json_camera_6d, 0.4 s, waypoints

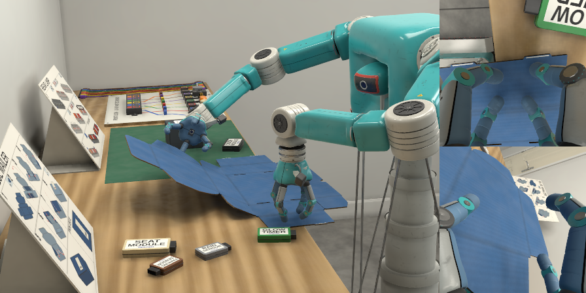R -90 -18 1846, -15 31 -94, -90 -43 1, 96, tips 0 -55 123, 54 0 123, 0 54 123, -55 0 123. L 166 150 1539, 4 97 26, -64 23 -74, 44, tips 0 33 122, 23 0 120, 0 -24 120, -24 0 120. Base. Camera 1372, -4 -97 -26
{"right": {"position": [-0.090, -0.018, 1.846], "rotation": [0.402, -0.848, -0.346, -0.903, -0.430, 0.005], "gripper": 0.096, "thumb": [0.000, -0.055, 0.123], "index": [0.054, 0.000, 0.123], "middle": [0.000, 0.054, 0.123], "ring": [-0.055, 0.000, 0.123]}, "left": {"position": [0.166, 0.150, 1.539], "rotation": [0.770, 0.131, -0.625, -0.637, 0.226, -0.737], "gripper": 0.044, "thumb": [0.000, 0.033, 0.122], "index": [0.023, 0.000, 0.120], "middle": [0.000, -0.024, 0.120], "ring": [-0.024, 0.000, 0.120]}, "base": [0.000, 0.000, 0.000]}

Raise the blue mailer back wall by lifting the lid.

{"right": {"position": [-0.090, -0.018, 1.846], "rotation": [0.402, -0.848, -0.346, -0.903, -0.430, 0.005], "gripper": 0.096, "thumb": [0.000, -0.055, 0.123], "index": [0.055, 0.000, 0.123], "middle": [0.000, 0.055, 0.123], "ring": [-0.054, 0.000, 0.123]}, "left": {"position": [0.166, 0.150, 1.538], "rotation": [0.838, 0.117, -0.532, -0.544, 0.229, -0.807], "gripper": 0.060, "thumb": [0.000, 0.037, 0.123], "index": [0.037, 0.000, 0.123], "middle": [0.000, -0.037, 0.123], "ring": [-0.037, 0.000, 0.123]}, "base": [0.000, 0.000, 0.000]}
